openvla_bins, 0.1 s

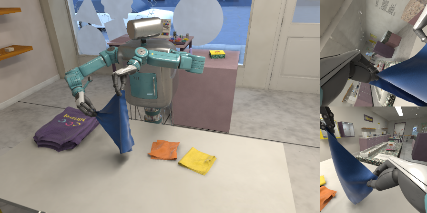R -333 36 1169, 70 70 17, -17 38 -91, 0, tips 16 40 125, 22 52 126, 5 45 125. L -183 -60 1034, -3 99 -11, 69 10 71, 0, tips 13 -43 125, 22 -48 125, 4 -48 126. Base. Camera 1618, -4 -88 -48

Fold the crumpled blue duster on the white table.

123 125 126 127 129 137 0 128 128 128 128 128 128 128 128 128 128 131 129 134 121 132 0 128 128 128 128 128 128 128 128 128 128 128 128
